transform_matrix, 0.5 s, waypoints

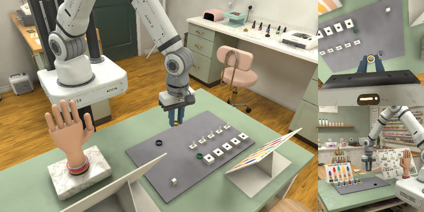R 538 181 994, 1 0 -100, -21 -98 0, 21. Base. Camera 975 -214 1478, -66 48 -58, 59 81 0
matrix: 0.977 -0.212 0.007 0.538 -0.212 -0.977 0.002 0.181 0.007 -0.004 -1.000 0.994; gripper: 0.021
base: 0.000 0.000 0.000

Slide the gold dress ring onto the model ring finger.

matrix: 0.690 -0.724 0.005 0.497 -0.724 -0.690 0.002 0.032 0.002 -0.005 -1.000 1.103; gripper: 0.000
